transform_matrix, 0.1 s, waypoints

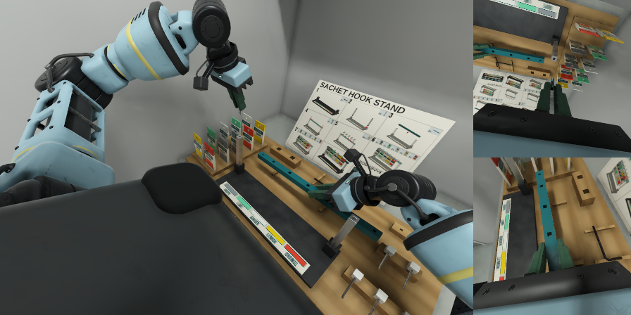R 521 188 958, -1 70 -71, 100 2 0, 21. L 443 444 1155, 38 3 -93, 0 100 3, 9. Base. Head 51 41. Camera 129 66 1390, 47 58 -66, 78 -63 0
right matrix: -0.013 1.000 -0.012 0.521 0.714 0.018 0.700 0.188 0.700 0.001 -0.714 0.958; gripper: 0.021
left matrix: -0.926 -0.002 0.377 0.443 0.011 0.999 0.032 0.444 -0.377 0.034 -0.926 1.155; gripper: 0.009
base: 0.000 0.000 0.000
head: 0.895 0.724

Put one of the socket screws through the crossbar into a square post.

right matrix: -0.017 1.000 -0.011 0.521 0.705 0.020 0.709 0.187 0.709 0.005 -0.706 0.989; gripper: 0.000
left matrix: -0.925 0.005 0.381 0.443 0.016 1.000 0.025 0.444 -0.381 0.029 -0.924 1.155; gripper: 0.000
head: 0.894 0.724
